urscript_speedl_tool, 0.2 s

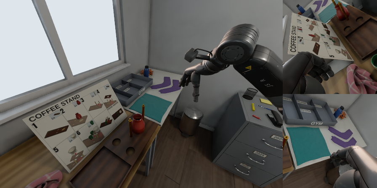R 201 234 380, 0 100 0, -14 0 99, 96, tips 15 -12 123, 21 106 124, 4 106 125, -13 107 122, -28 104 102. L -440 345 104, 2 100 -2, -53 0 -85, 34, tips 15 -22 124, 21 -71 125, 4 -71 126, -12 -72 122, -28 -74 109. Base. Camera 1350, 1 55 83, 100 -1 0

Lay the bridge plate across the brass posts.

speedl(in_tool([0.000, -0.002, -0.001, 0.00, 0.00, 0.00]), a=5) # right
rq_move(0) # right
set_thumb([0.000, 0.000, 0.000]) # right
set_index([0.000, 0.000, 0.000]) # right
set_middle([0.000, 0.000, 0.000]) # right
set_ring([0.000, 0.000, 0.000]) # right
set_little([0.000, 0.000, 0.000]) # right
speedl(in_tool([-0.092, 0.217, 0.015, 0.00, 0.00, 0.00]), a=5) # left
rq_move(165) # left
set_thumb([0.000, 0.000, 0.000]) # left
set_index([0.000, 0.000, 0.000]) # left
set_middle([0.000, 0.000, 0.000]) # left
set_ring([0.000, 0.000, 0.000]) # left
set_little([0.000, 0.000, 0.000]) # left
set_base([0.000, 0.000, 0.00])
